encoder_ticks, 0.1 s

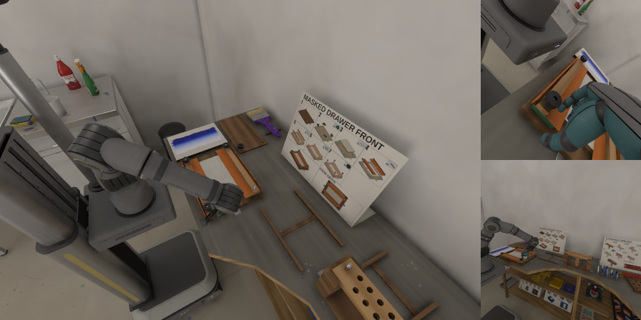R joints 83 31 41 103 6 80 -136, 309 -204 64, 0 0 -100, -5 100 0, 25, tips 13 14 104, 12 67 105, 6 37 63. Torso joints 513. Base. Camera 232 -615 703, 28 65 -71, 89 -45 -5
2991,2405,2517,3216,2111,2957,495,25,13,14,104,12,67,105,6,37,63,513,0,0,2048

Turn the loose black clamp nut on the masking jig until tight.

3038,2377,2509,3250,2108,2962,448,23,12,14,104,12,62,105,6,37,62,513,0,0,2048
